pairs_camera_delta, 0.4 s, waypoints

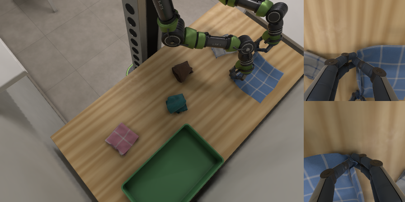R 473 -142 1063, -3 30 95, -65 -73 21, 0, tips 0 -8 145, 12 2 147, -12 4 147. L 612 -301 1069, -7 25 97, 63 76 -15, 0, tips 0 3 144, 12 -3 146, -12 -1 146. Base. Camera 1750, 1 -33 -94

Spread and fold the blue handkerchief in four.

R: position x=-1 y=-3 z=-11 rotation rx=+0.8 ry=-1.1 rz=+0.9 grip=+1 thumb thumb_x=+0 thumb_y=+25 thumb_z=-15 index index_x=+0 index_y=-21 index_z=-12 middle middle_x=+0 middle_y=-24 middle_z=-13 | L: position x=+0 y=+0 z=+0 rotation rx=+0.1 ry=+0.0 rz=-0.1 grip=+1 thumb thumb_x=+0 thumb_y=-21 thumb_z=-13 index index_x=+0 index_y=+18 index_z=-10 middle middle_x=+0 middle_y=+16 middle_z=-9 | base forward=+0 left=+0 turn_left=+0.0
